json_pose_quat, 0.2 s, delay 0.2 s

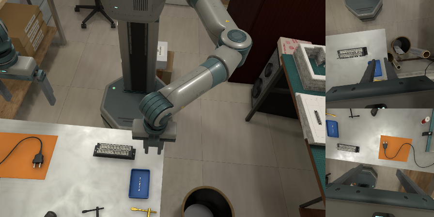R 661 -245 259, 0 0 -100, 0 -100 0, 128. L 736 155 125, -1 0 -100, -3 100 0, 32. Camera 1082 159 892, -56 2 -83, -7 100 7
{"right": {"position": [0.661, -0.245, 0.259], "rotation": [0.000, 1.000, 0.000, -0.001], "gripper": 0.128}, "left": {"position": [0.736, 0.155, 0.125], "rotation": [0.006, 0.013, -1.000, -0.001], "gripper": 0.032}}

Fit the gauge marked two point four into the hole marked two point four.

{"left": {"position": [0.788, 0.122, 0.056], "rotation": [-0.003, 0.016, -1.000, 0.000]}}
